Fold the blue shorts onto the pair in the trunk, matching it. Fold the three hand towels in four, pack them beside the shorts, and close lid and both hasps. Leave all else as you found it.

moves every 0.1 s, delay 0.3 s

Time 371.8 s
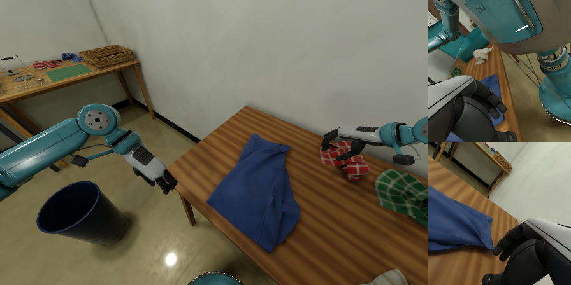C545 R601595335495600508448491585032t515523624i521570625m504570625e629567244 L458597305500600500408500539033t515477624i521429625m504429625e387562271 E494546

L490500505
R500500499
hold
hold
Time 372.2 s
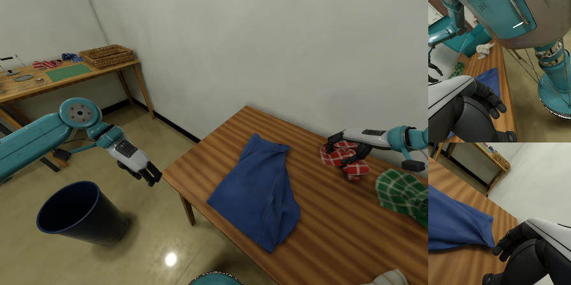C545 R602595330495600508450491586032t515523624i521570625m504570625e628570240 L448597310500600500406500535033t515477624i521429625m504429625e383559267 E494546

L500500500
hold
B500502494
B501506484
B503510473
B505514462
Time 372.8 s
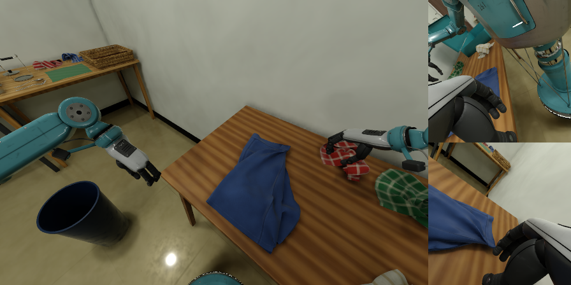C545 R602595330495600508450491586032t515523624i521570625m504570625e628569240 L447597310500600500406500535033t515477624i521429625m504429625e383559267 E494546

B507517452
B508520443
B509523436
B510525430
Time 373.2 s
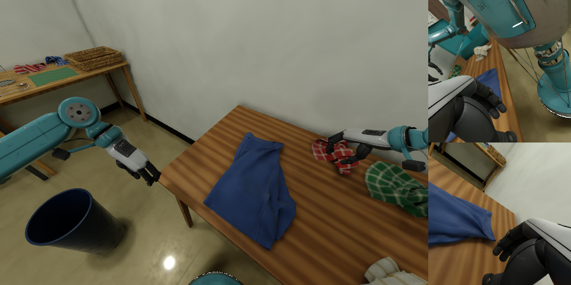C545 R602595330495600508450491586032t515523624i521570625m504570625e628569240 L447597310500600500406500535033t515477624i521429625m504429625e383559267 E494546

B511526426
B511527423
B511527422
B511527422
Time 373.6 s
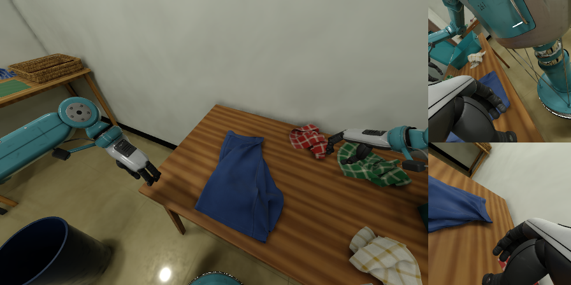C545 R602595330495600508450491586032t515523624i521570625m504570625e628570240 L447597310500600500406500535033t515477624i521429625m504429625e383559267 E494546

B511527425
B510525429
B509523435
B508520442
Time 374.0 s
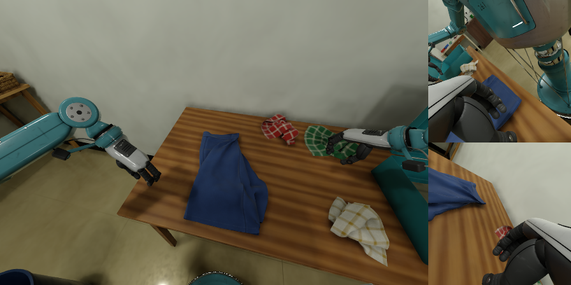C545 R602595330495600508450491586032t515523624i521570625m504570625e628570240 L447597310500600500406500535033t515477624i521429625m504429625e383559267 E494546

B507518450
B505514460
B504511470
B502507482
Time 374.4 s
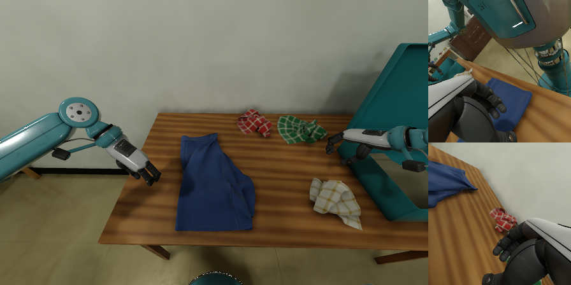C545 R602595330495600508450491586032t515523624i521570625m504570625e628570240 L447597310500600500406500535033t515477624i521429625m504429625e383559267 E494546

B501503492
hold
hold
hold
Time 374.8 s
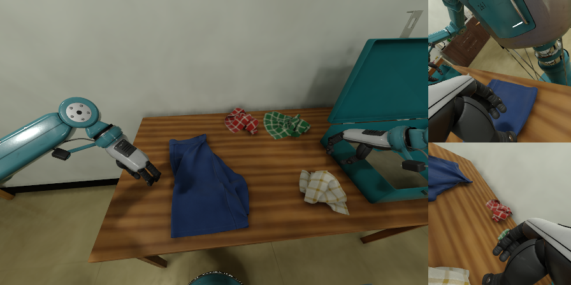C545 R602595330495600508450491586032t515523624i521570625m504570625e628570240 L447597310500600500406500535033t515477624i521429625m504429625e383559267 E494546

hold
R500501500 L500501500
R500506500e498509501 L500506500e504517501
R500515501e496521503 L500515501e507535502
R500522501e496528503 L500522501499500500500e507545502
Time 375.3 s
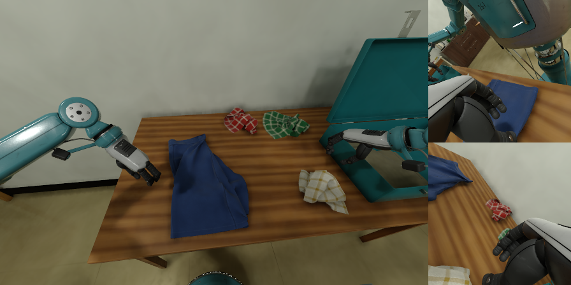C545 R602595330495600508450491586032t515523624i521570625m504570625e628569240 L447597310500600500406500535033t515477624i521429625m504429625e383559267 E494546

R500522501e496530503 L500522501e506543503
R500517499e496526503 L500517499e505536503
Re497516502 L500508499e505524501
L500501499501500500500e504510500
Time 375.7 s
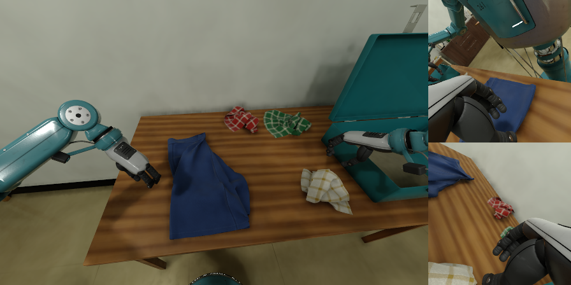C545 R602595329495600507450491586032t515523624i521570625m504570625e627572238 L448597308500600499406500535033t515477624i521429625m504429625e385566266 E494546

hold
L500501500
hold
hold
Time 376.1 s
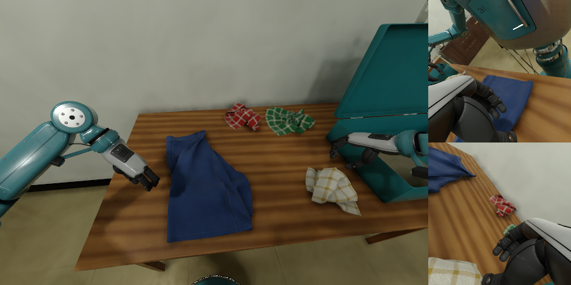C545 R602594326496600508450491586032t515523624i521570625m504570625e626574236 L448596305500600500406500535033t515477624i521429625m504429625e387571264 E494546

E507500
E518500
E526500
E521500
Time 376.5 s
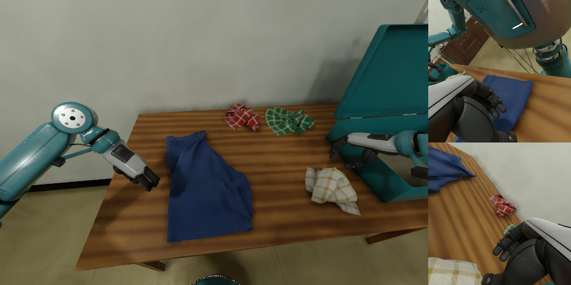C545 R602594326495600508450491586032t515523624i521570625m504570625e626574237 L448596306500600500406500535033t515477624i521429625m504429625e388571264 E494546

hold
hold
hold
hold
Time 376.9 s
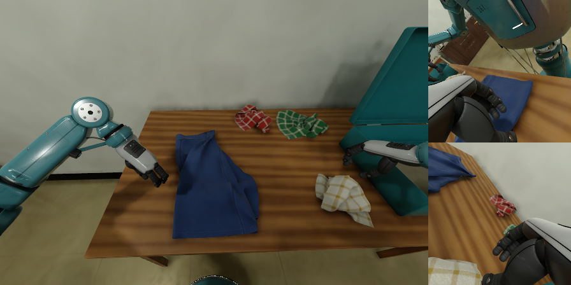C545 R610594317496600508457491590032t515523624i521570625m504570625e626574226 L454596310500600500410500543033t515477624i521429625m504429625e391571273 E499546

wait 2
R497500502t500497500i500503500m500503500 L500500503500496500500t500503500i500497500m500497500
R494500503t500491500i500509500m500509500 L500500507500491500500t500509500i500491500m500491500
R491500505499499500500t500486500i500514500m500514500 L500500511500487500500t500514500i500486500m500486500
R488500507499499499500t500483500i500517500m500517500 L501500513500484500500t500518500i500483500m500483500
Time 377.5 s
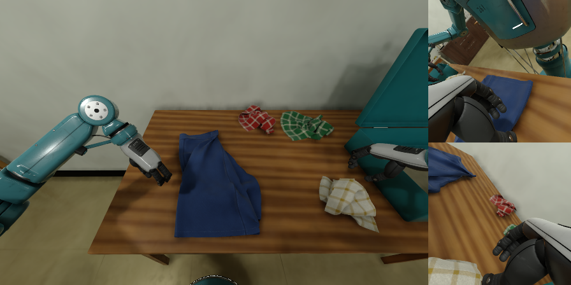C545 R611594315496600508459491591032t515523624i521570625m504570625e626574224 L456596310500600500410500544033t515477624i521429625m504429625e391571275 E500546

R485500508499499499500t500486500i500514500m500514500 L501500515500482500500t500514500i500487500m500487500
R482501508t500491500 L501500515500481500500
R480500508499499500500 L501500515500481500500
R479500508 L501500514500482500500
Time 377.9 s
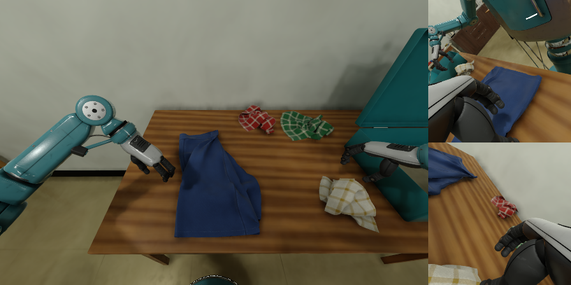C545 R608594317497600507458492590057t515511625i521583625m504583625e627572226 L456596314500600500404500528058t515489624i521416626m504416625e391571274 E500546

R478500508 L501500514501482500500
R476501508499499500500 L502500514501482500500
R475501508 L502500515500482500500
R473501509499499499500 L502501515500482500500
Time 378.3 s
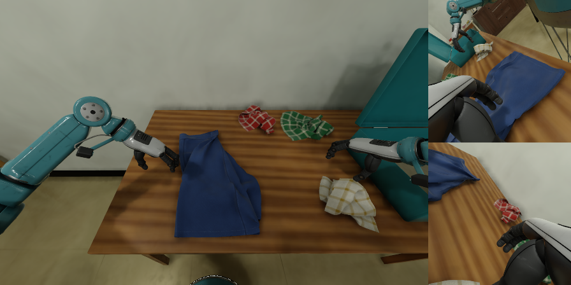C545 R600594321497600505457494590074t515502624i521592625m504592625e628569231 L456596321500600499400500501074t515498624i521409625m504409625e390571273 E500546

R472501509 L502501515501481500500
R471500509 L502500514501481500500
R470501509499499500500 L503500514500482500500
R468501509 L503500514500482500500
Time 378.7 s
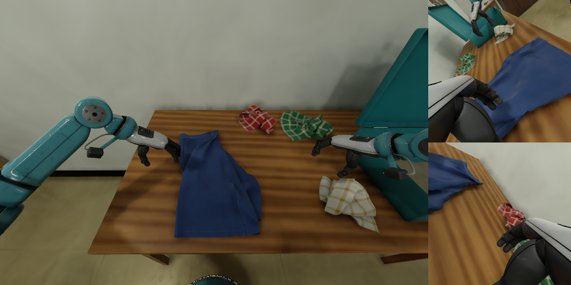C545 R589595324498600504456496590075t515502624i521592625m504592625e628568238 L457596327499600499403499475074t515498624i521409625m504409625e390572273 E500546

R467501509499499500500 L503500515500482500500
R467501509 L503500514501482500500
R467502509500499500500 L503500515501482500500
R466502509499499499500 L502500515501482500500
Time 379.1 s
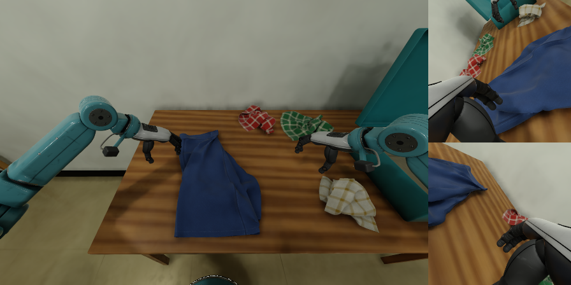C545 R576595328499600502455497589075t515502624i521592625m504592625e624573248 L458597333499600499414499449074t515498624i521409625m504409625e391573274 E500546

R464501509 L502500515500482500500
R464501510499499500500 L503500514500482500500
R463502510 L504501514501482500500
R461503510 L503501515501482500500
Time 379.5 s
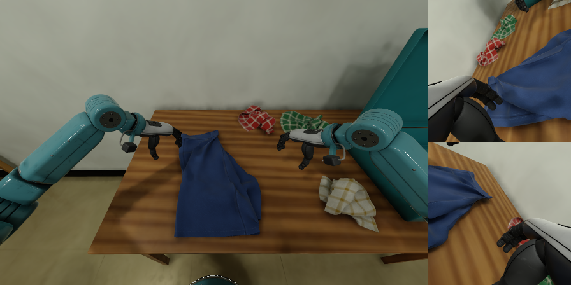C545 R562596332500600501454499589075t515502624i521592625m504592625e615578259 L459597339500600500430499428074t515498624i521409625m504409625e394574276 E500546

R456504511 L503504516500483500500
R452506512 L504507517500484500500
R450508511 L505510516500485500500
R449509511 L505512515501486501500
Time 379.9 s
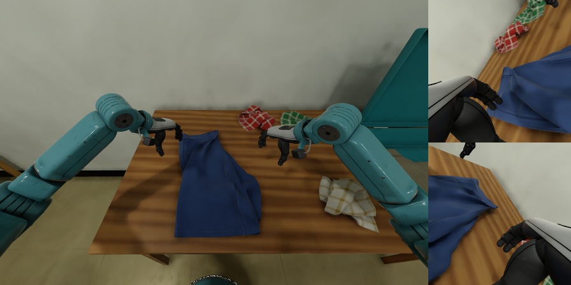C545 R546597336500600500453500588075t515502624i521592625m504592625e604582270 L460597345500600500451500413074t515498624i521409625m504409625e399575279 E500546

R449510511 L505514515501486501500
R450512510 L505517514501486500500
R452515509 L505522513500485500500
R455517508 L504526511500484500500
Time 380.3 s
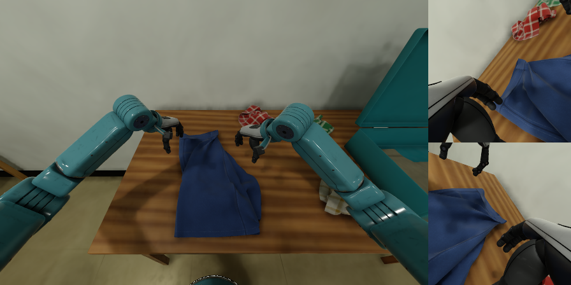C545 R526600340500600500453500588075t515502624i521592625m504592625e588584280 L462601352500600499472499404074t515498624i521409625m504409625e405577282 E500546

R466518506 L503528507500486500500
R479518503 L501529503501490500500
R490515500 L500526501501494500500
R495511500 L500522500
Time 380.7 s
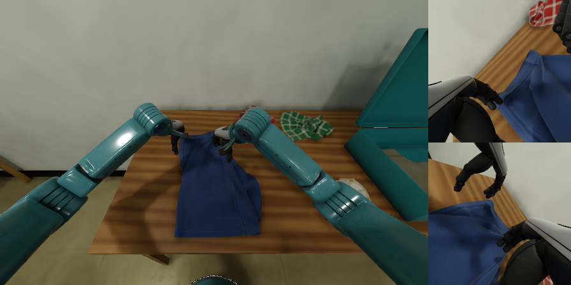C545 R505606344500600500453500588075t515502624i521592625m504592625e572586285 L464609358500600499494499400074t515498624i521409625m504409625e413580284 E500546

R498507500500500500500 L500512500
L500505499
hold
hold
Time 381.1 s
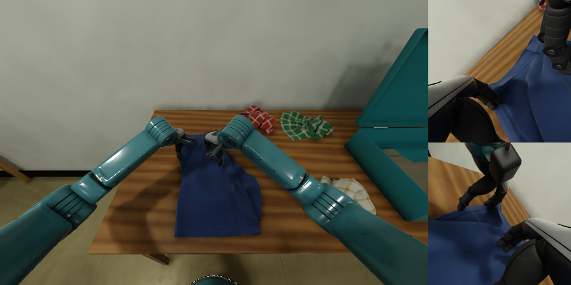C545 R499612345500600500453500588075t515502624i521592625m504592625e567587284 L464620359500600500504500400074t515498624i521409625m504409625e416585281 E500546

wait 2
L500502500m500499501
L500504500
L500506500
L500506500
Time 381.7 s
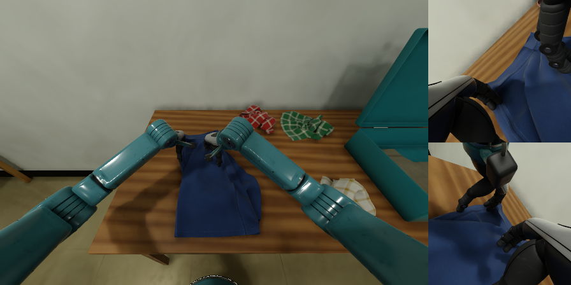C545 R499613345500600500453500588075t515502624i521592625m504592625e567587284 L464622359500600500504500400074t515498624i521409625m504409625e416585281 E500546

L500506500i500499500
L500507500
Lm500498500
Li499499500
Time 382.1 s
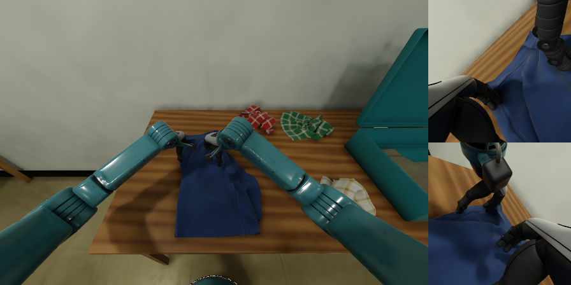C545 R499613345500600500453500588075t515502624i521592625m504592625e567587284 L464623359500600500504500400074t515498624i521409625m504409626e416586281 E500546

hold
Li499498500m501498500
L499507499i500498500
Lm501497500
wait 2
Lt501500501
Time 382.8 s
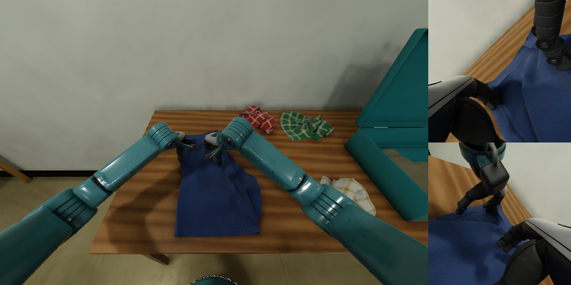C545 R499613345500600500453500588075t515502624i521592625m504592625e567588284 L464623359500600502504502400075t515498624i521409626m504409625e416586280 E500546

hold
Lm500498501
R500503501
R499511501 Li499500500m500500501
R498519501 Lt500496500i500503500m500502500
R497522501500499500500 Lt500491500i500507500m500504500
R497520501 Lt500488500i500508500m500504500
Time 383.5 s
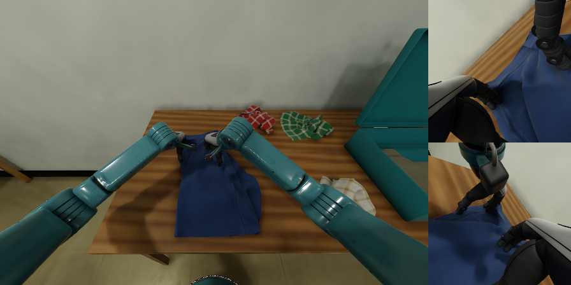C545 R499613345500600500453500588075t515502624i521592625m504592625e567588284 L464623359500600501504501400075t515498625i521408626m504408625e416586280 E500546

R498512501 Lt500490500m500504500
Lt500495500m500504500
Lt500498499i500504500m500504500
Lt500500499
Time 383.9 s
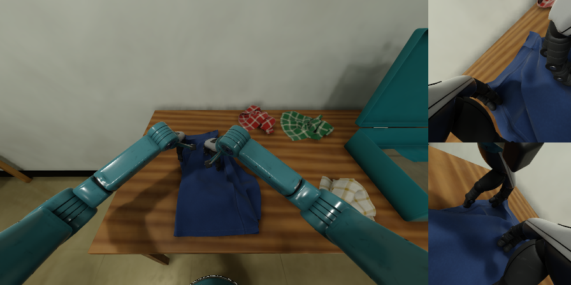C545 R498621345500600500452500588075t515502624i521592625m504592625e566590282 L464623359500600502504502400068t515494625i521411625m504411625e416586280 E500546

hold
Lt500499500m500503500
R503501500
R506501501 Lt500499500
R509501502
R512501502
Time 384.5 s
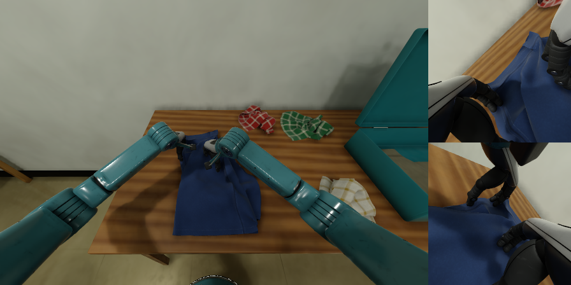C545 R498622346500600500452500588075t515502624i521592625m504592625e566590281 L464623359500600502504502400063t515492624i521413625m504414625e416586280 E500546

R514502501
R514502501
R514502502
R513501502
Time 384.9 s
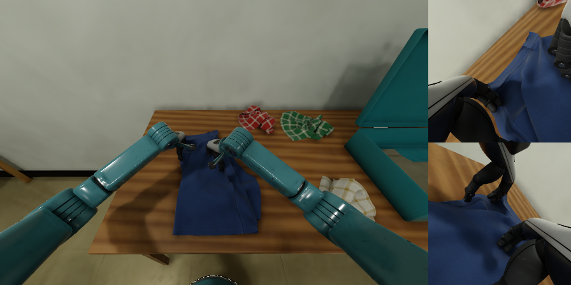C545 R501622346500600500452500588075t515502624i521592625m504592625e569590281 L464623359500600502504502400063t515492624i521413625m504415625e416586280 E500546

R514501502t500499500 L500507499
R514501502
R515502503m499499501
R515502502 L499507498
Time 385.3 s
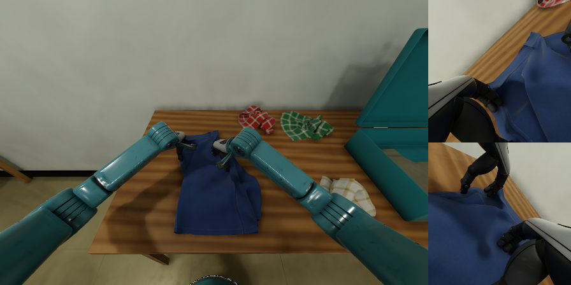C545 R507622346500600500452500588074t515502625i521592625m505592625e573591280 L464623359500600502504502400062t515492624i521414625m504415625e416586280 E500546

R514502502
R514502502m499499500
R514502502
R515502502t499499499
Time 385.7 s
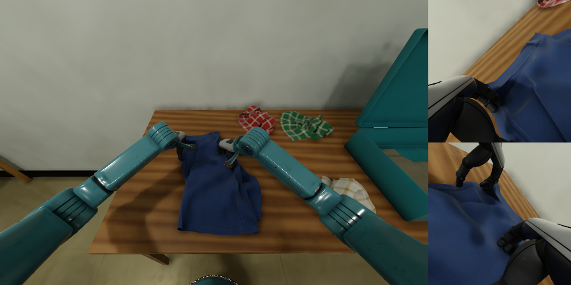C545 R513622347500600501452499588075t516502625i521592625m504592626e578591279 L464623359500600502504502400062t515492624i521414625m504415625e416586280 E500546

R514502502
R512502501t499498499m499499500
R509502501
R507501501t498497500i499499500
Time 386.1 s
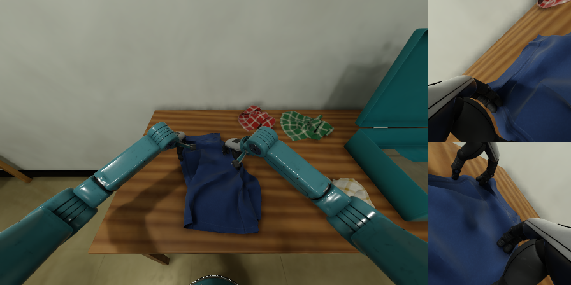C545 R518622348500600501452499588074t516503625i521592625m504592625e581590277 L464623359500600502504502400062t515492624i521414625m504415625e416586280 E500546

hold
hold
Rt498496500
hold
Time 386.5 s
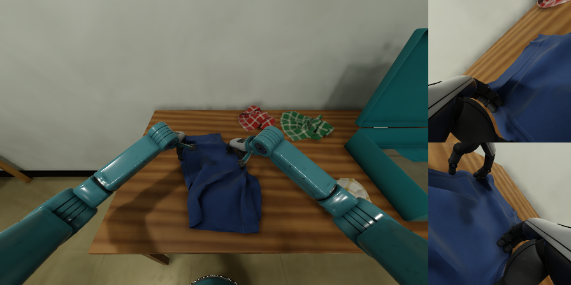C545 R522622348500600500452500588073t516503624i521592625m503591625e584590277 L464623359500600502504502400062t515492624i521414625m504415625e416586280 E500546

R500500501i500499501
R501492501m501500500
R502481500
R503467500
R505458500t500502501i500501500m500499500
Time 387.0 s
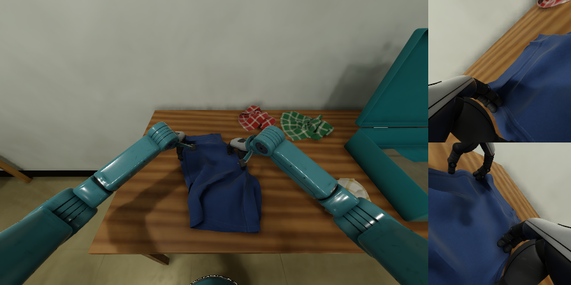C545 R523622348500600500452500588075t515501624i521592626m503591625e584590277 L464623359500600502504502400062t515492624i521414625m504415625e416586280 E500546

R513460492499499500500t501508501i500499500m500498500
R524468481499497500500t501513501i500495500m500496500
R531479472500495500500t501500499i500500499m500501499
R533486467500495500500m500502500
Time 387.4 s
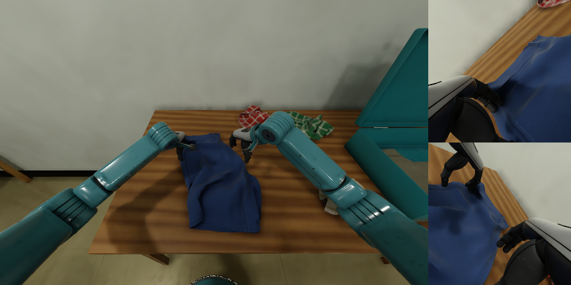C545 R525608348500600500452500588076t514500625i521591626m504591626e586586280 L464623359500600502504502400062t515492624i521414625m504415625e416586280 E500546

R533491465499496499500t500493499
R533494464
R534497464499498500500
R534498464499497500500
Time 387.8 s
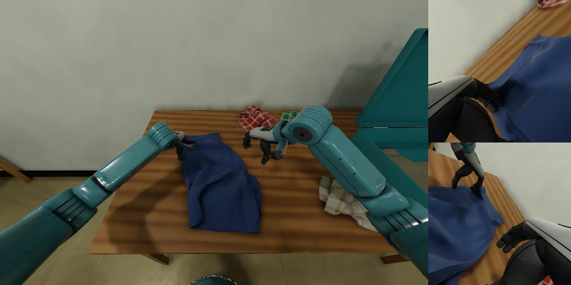C545 R537599335500600501447499585072t515503624i521591625m504591625e598583274 L464623359500600502504502400062t515492624i521414625m504415625e416586280 E500546

R531498467
R527499470499498500500
R521500476
R516501482499499500500
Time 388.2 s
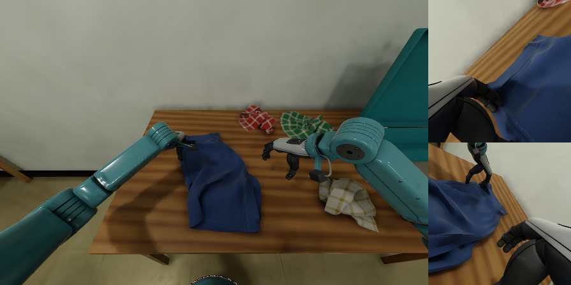C545 R552597320501600501444500583074t515502624i521591625m504592625e614580260 L464623359500600502504502400062t515492624i521414625m504415625e416586280 E500546

R509501490
hold
hold
R500500501
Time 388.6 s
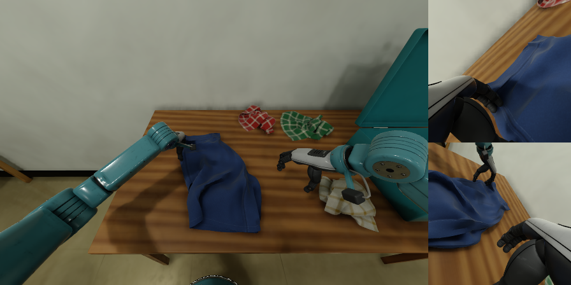C545 R560597311500600500443500582074t515502624i521591625m504592625e624572247 L464623359500600502504502400062t515492624i521414625m504415625e416586280 E500546

R499500501
R492502501500501500500 L500503498
R482505501500502500500 L500498498497499501500
R471507501500503500500 L500491497m500500501
R462509500500504500500 L501484497498498500500i500501500
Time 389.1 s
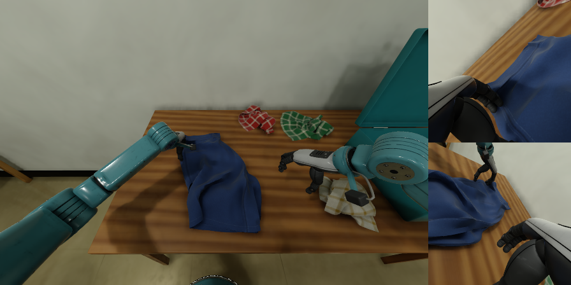C545 R560597311500600500443500582074t515502624i521591625m504592625e625571245 L464623359500600502504502400062t515492624i521414625m504415625e416586280 E500546

R457510499500505500500 L502485495499497500500
R456511499500505500500 L504490493499497500500
R456511498500504500500 L506496485499496500500
R456510497500504500500 L508499476499495500500
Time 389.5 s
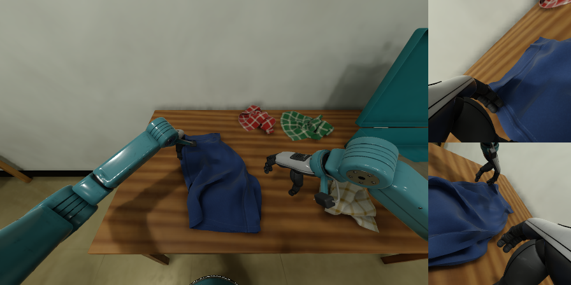C545 R547600310500600500447501585074t515502624i521591625m504592625e617580253 L465619358500600499506499400060t515491624i521416625m504416625e416585281 E500546

R457510495500504500500 L510500467500494500500
R458511495500504500500 L512500463500494500500
R465514495500503500500 L511504467500494500500
R474517497501503500500 L509509475499495501500
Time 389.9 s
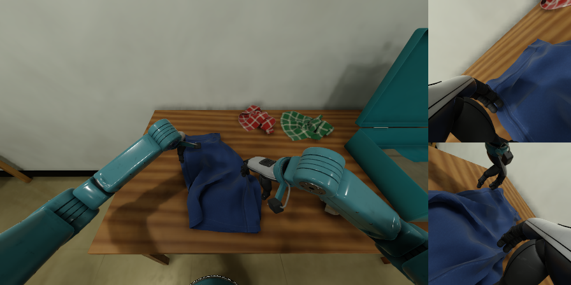C545 R528604309500600499453501588074t515502624i521591625m504592625e601590263 L467617350500600498513498401061t515491624i521416625m504416626e417586280 E500546

R485516499 L505514485499497501500e501506494
R494512500 L502517493
R498507500 L500512498
L500506499
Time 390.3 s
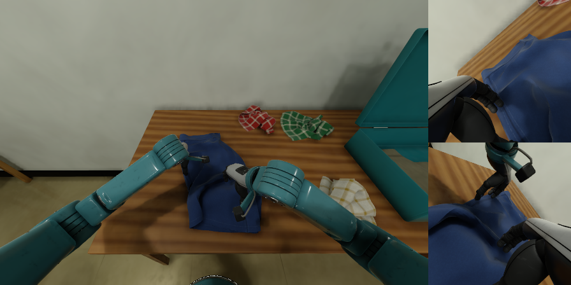C545 R515610308501600500457501590074t515502624i521591625m504592625e587596266 L472619338499600498521498402061t515491624i521416625m504416626e418592275 E500546

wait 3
L500503500t499499501
L500505500
hold
L499505499i500501501
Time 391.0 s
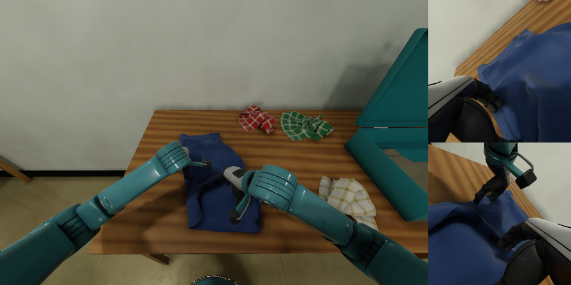C545 R514613308500600500457500590074t515502624i521591625m504592625e586598265 L472623337499600498521499402061t516491624i521415625m504416625e418593274 E500546

Lt499500500
L499506500t499497500i500504500m500502500
Lt500492499i500507499m500503499
Lt500488499i500509499m500504499
Lm500504500
R500500500 Lt500493499m500504500
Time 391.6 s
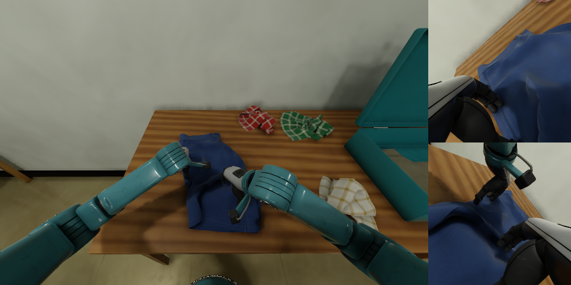C545 R514613308500600500457500590074t515502624i521591625m504592625e586598265 L472623337499600499521499402060t516491625i521416626m504416625e418593274 E500546

Lt500497500m500504501
hold
L500506498t499500500
Lm500502500
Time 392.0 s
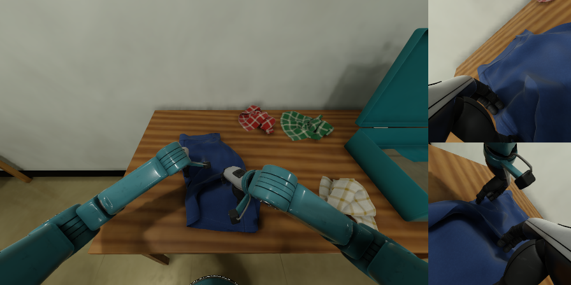C545 R514613308500600500457500590074t515502624i521591625m504592625e586598265 L472623337499600499521499402047t516483624i521421625m504421625e418593274 E500546

Lt499500500
Lt500501500
hold
R500505500
R499513500
R499520500500500501500
R499522500
R499517501 Lt499501500i500502500
